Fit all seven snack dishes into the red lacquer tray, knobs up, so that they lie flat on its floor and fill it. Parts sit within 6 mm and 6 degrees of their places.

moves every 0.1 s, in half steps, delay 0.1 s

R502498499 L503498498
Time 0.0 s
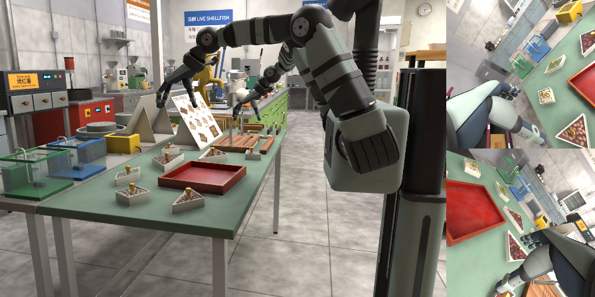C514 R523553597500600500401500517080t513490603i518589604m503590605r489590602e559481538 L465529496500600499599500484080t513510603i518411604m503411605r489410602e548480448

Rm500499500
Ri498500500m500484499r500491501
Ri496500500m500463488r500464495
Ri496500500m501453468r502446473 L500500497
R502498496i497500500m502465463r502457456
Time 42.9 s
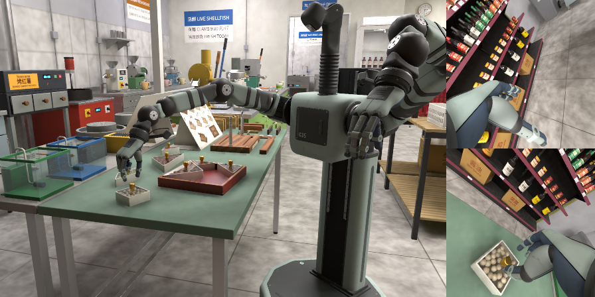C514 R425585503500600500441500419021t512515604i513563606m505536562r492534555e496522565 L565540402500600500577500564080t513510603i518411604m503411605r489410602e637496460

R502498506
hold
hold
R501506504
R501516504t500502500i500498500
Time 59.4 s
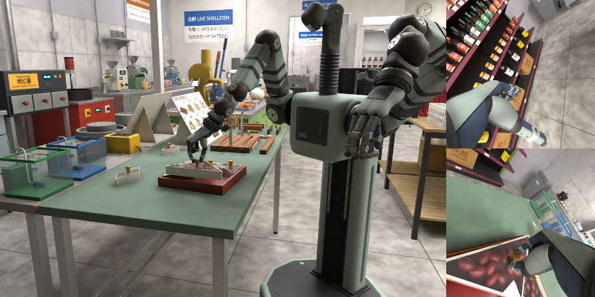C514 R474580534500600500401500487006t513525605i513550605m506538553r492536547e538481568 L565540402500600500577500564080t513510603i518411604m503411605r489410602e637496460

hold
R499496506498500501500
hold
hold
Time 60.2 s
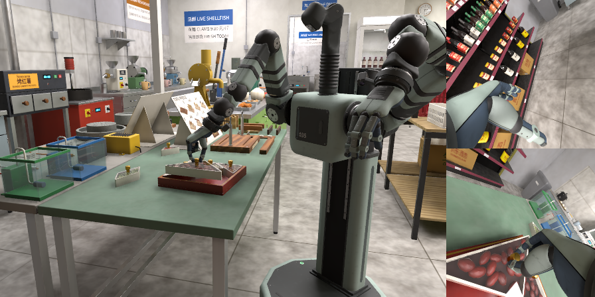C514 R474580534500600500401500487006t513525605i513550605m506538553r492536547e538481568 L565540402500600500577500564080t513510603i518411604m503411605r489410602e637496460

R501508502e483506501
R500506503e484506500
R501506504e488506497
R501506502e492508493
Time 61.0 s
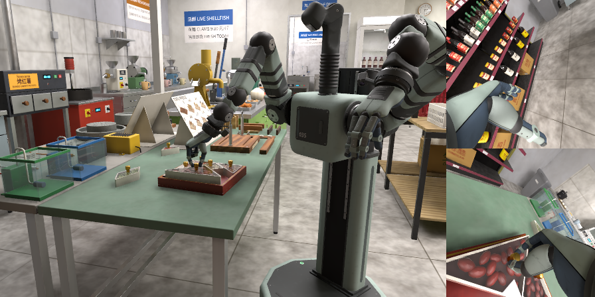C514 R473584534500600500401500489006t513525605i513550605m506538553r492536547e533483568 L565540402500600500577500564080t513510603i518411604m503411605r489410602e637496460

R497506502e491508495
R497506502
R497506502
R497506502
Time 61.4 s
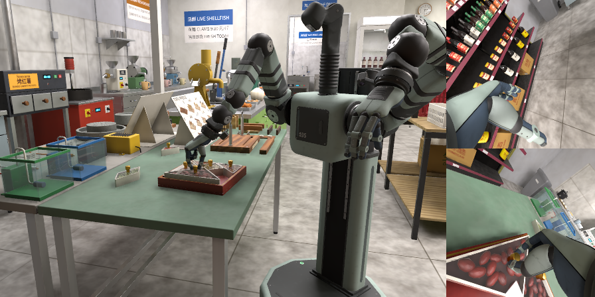C514 R472586534500600500401500489006t513525605i513550605m506538553r492536547e532484567 L565540402500600500577500564080t513510603i518411604m503411605r489410602e637496460

R497506502
R498506501
R500508503
R500506503
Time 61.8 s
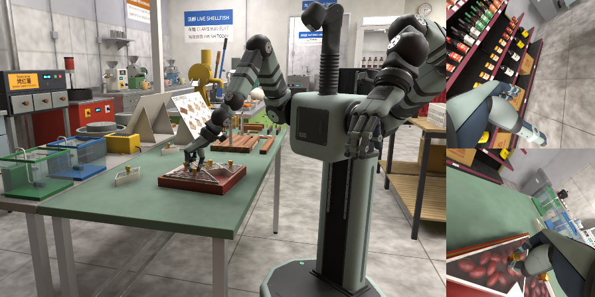C514 R472589534500600500401500489006t513525605i513550605m506538553r492536547e530485566 L565540402500600500577500564080t513510603i518411604m503411605r489410602e637496460

hold
R501498502
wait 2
R501500502t500508498i501493498
Rt501500500i500499500
Rt500499500i500501500
hold
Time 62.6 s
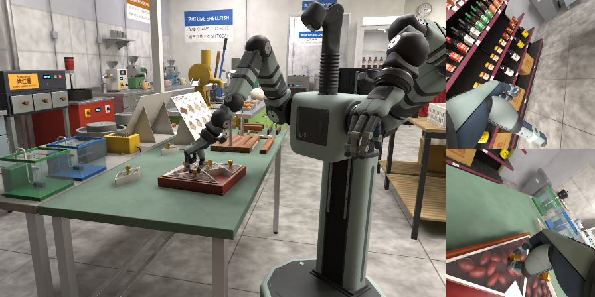C514 R472590534500600500401500489007t512524605i513551606m506538553r492536547e530486565 L565540402500600500577500564080t513510603i518411604m503411605r489410602e637496460

Rt500499500i500501500
hold
Rt501495500i500505500
Ri500506500m500500502r500499504
Rt501498500m500499506r500498505
Rm500500505r500498506
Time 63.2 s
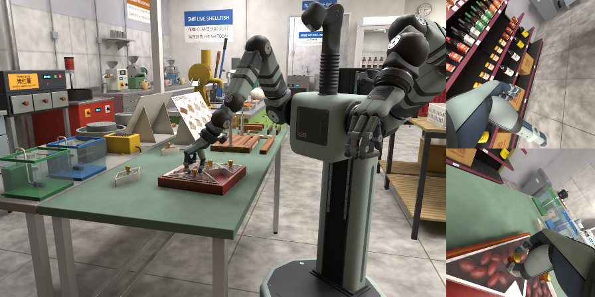C514 R472590534500600500401500489015t513519605i513557606m506538554r492535549e529486565 L565540402500600500577500564080t513510603i518411604m503411605r489410602e637496460

Rt500501500m500500505r500499505
Rm500500502
R500494503t500498500i500502500m500500502
R500484503t500495500i500505500m499500502
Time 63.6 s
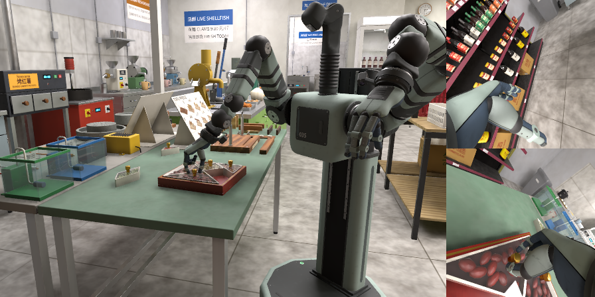C514 R472590534500600500401500489015t513520605i513558606m506537559r492533555e529486565 L565540402500600500577500564080t513510603i518411604m503411605r489410602e637496460

R495468504
R485454507500502500500m500499502
R460454514500508500500m500500501
R431468522500516500500m500500501
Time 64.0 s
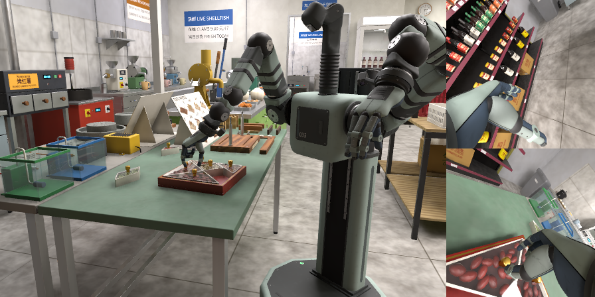C514 R469582535500600500400500490021t513516605i513563606m505537562r492534555e531483568 L565539402500600500577500564080t513510603i518411604m503411605r489410602e637496460

R410486528500522500500
R403496529500526500500
R401498530500528500500
R404498530500528500500
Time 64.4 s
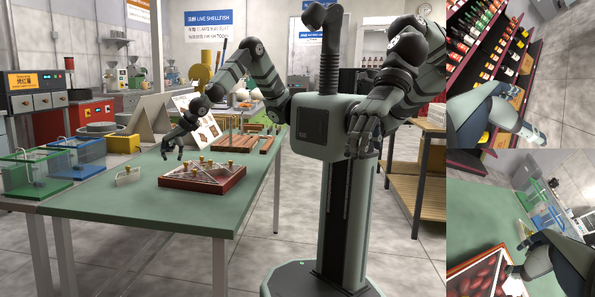C514 R449580540500600501400500508022t513515605i513563606m505537562r492534555e524486569 L564540402500600500577500564080t513510603i518411604m503411605r489410602e637496460

R406498529498528501500
R406498529498528501500
R403500532498528501500
R404502530500528500500
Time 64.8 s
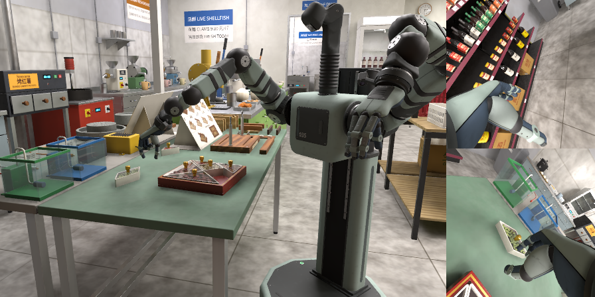C514 R428579546500600500404500528022t513515605i513563606m505537562r492534555e512496567 L565540402500600500577500564080t513510603i518411604m503411605r489410602e637496460

R412506527500524500500
R426512523498516501500
R448518518498510501500
R473520511
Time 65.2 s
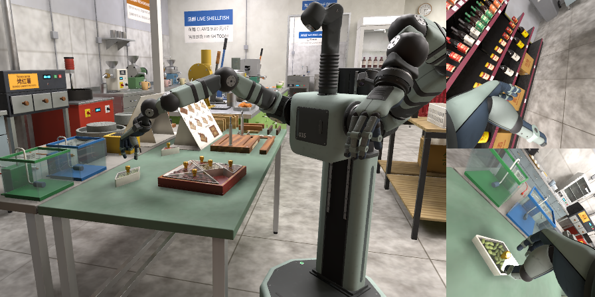C514 R411582552501600501410501543022t513515605i513563606m505537562r492534555e501513565 L564540402500600500577500564080t513510603i518411604m503411605r489410602e637496460

R491514505
R500506503
hold
hold
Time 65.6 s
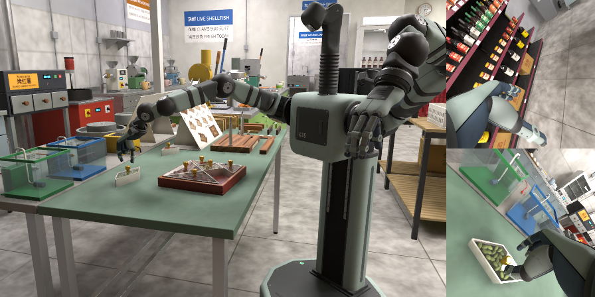C514 R408584553501600501410500544022t513515605i513563606m505537562r492534555e498518565 L565539402500600500577500564080t513510603i518411604m503411605r489410602e637496460

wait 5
R502506503t500503499i500497499
R501514504498500501500t500507499i500493499m500500499r500500499
R501524504t500502500i500498500m500500501r500500501
R501528504t500504499i500496499m500500499r500500499
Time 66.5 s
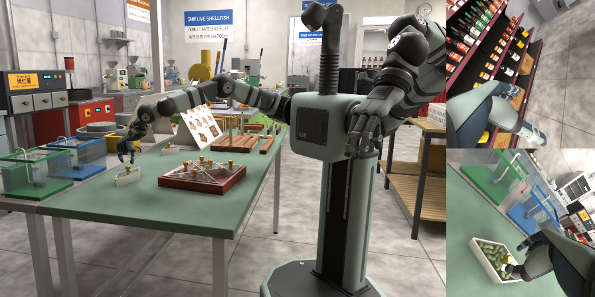C514 R408586553500600500410500544018t513518604i513561605m505537562r492534555e498518565 L565540402500600500577500564080t513510603i518411604m503411605r489410602e637496460

R501526504t500499500i500501500m500500501r500500501
R501518502t500502500i500498500
R501508502t500505499i500494499m500500499r500500499
Rt501510498i501489498m500500497r500500497
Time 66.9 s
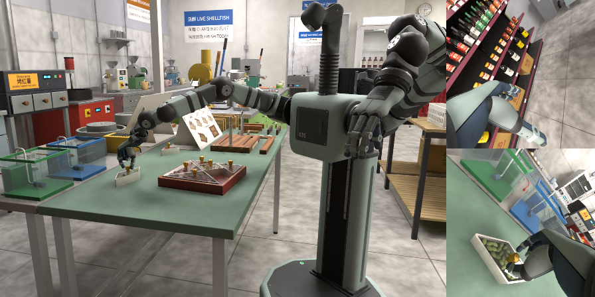C514 R408591553500600500410500544015t513520604i513559605m505537562r492534555e497521565 L564540402500600500577500564080t513510603i518411604m503411605r489410602e637496460

Rt500498501i500502501m500500501r500501500
Ri499504501m500500502r500500501
Rt500499500i500501500m500500502
Rt500507498i500493498m500500498r500500499
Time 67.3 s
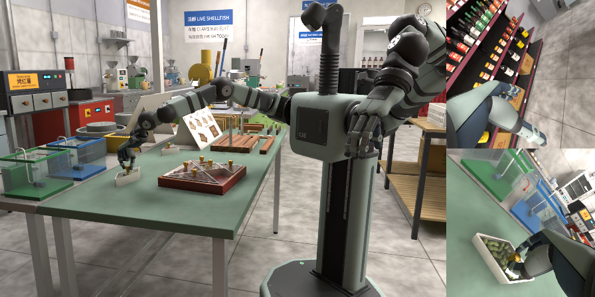C514 R408592553500600500410500544012t513522604i513556605m505536562r492534555e497521565 L565539402500600500577500564080t513510603i518411604m503411605r489410602e637496460

Rt500502500i499500500m500500501r500500501
Rt499503501i499499501m500500501r500500501
Rt500499501i500502501m500500501
Rt500505499i501495499m500500499r500500499
Rt501509497i502491497m500500497r500500497
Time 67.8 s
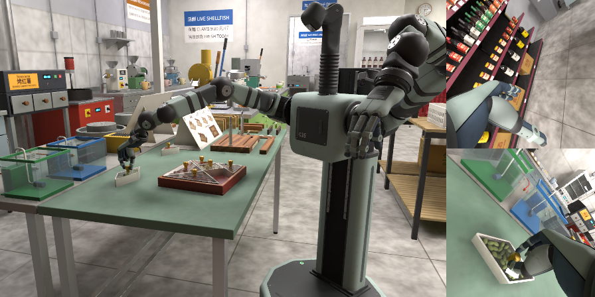C514 R408592553500600500410500544006t513525604i513553605m505536562r492534555e497521565 L565540402500600500577500564080t513510603i518411604m503411605r489410602e637496460

Rt501510497i501490497
Rt501510497m500500497r500500498
Rm500500497r500500498
R502488503r500500498
R502474503m500500497r500500498
R501452502r500500498
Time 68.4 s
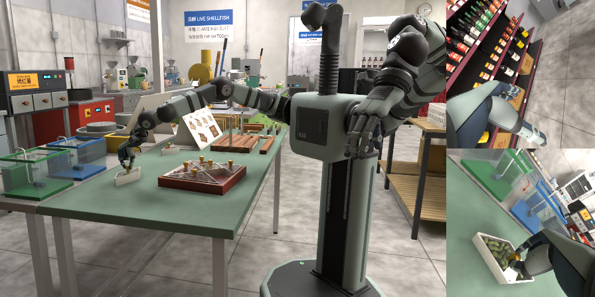C514 R408590553500600500410500544005t513527604i513552605m505537557r492534551e497521565 L564540402500600500577500564080t513510603i518411604m503411605r489410602e637496460

R507432502
R529422498501498502500i501491497m500500498r500500498
R553426493501496502500
R578446489500494500500
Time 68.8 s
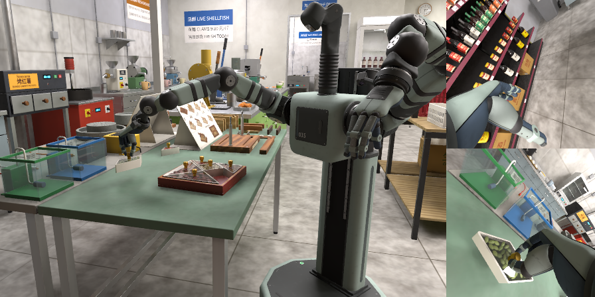C514 R412577552500600500410499543005t513527604i513552604m505537555r492534549e501512566 L564539402500600500577500564080t513510603i518411604m503411605r489410602e637496460

R592472488500492500500m500501498r500501499
R600490487500492500500
R601498486500492500500
R601500486502492499500
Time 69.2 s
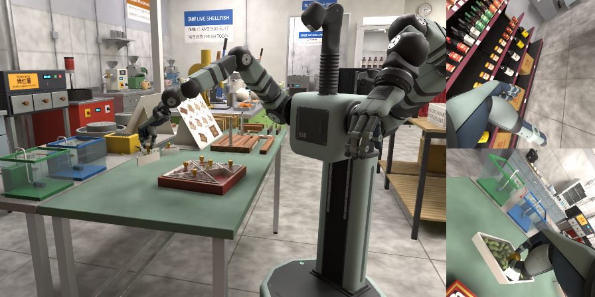C514 R432571549499600500407499538005t513527604i513552604m505538553r492535548e513495568 L565540402500600500577500564080t513510603i518411604m503411605r489410602e637496460

R598498485502492499500t500509498r500501499
R601498486500492500500
R601498486500492500500
R600498487500492497500
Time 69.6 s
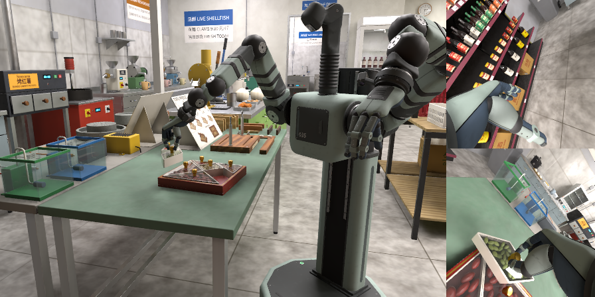C514 R454572545499600500405499532005t513527604i513552604m505538553r492536547e526485570 L565540402500600500577500564080t513510603i518411604m503411605r489410602e637496460

R600500487500492497500
R600500487500492500500e549480510
R598500485500492500500e538482516
R597502487500492500500e516486520
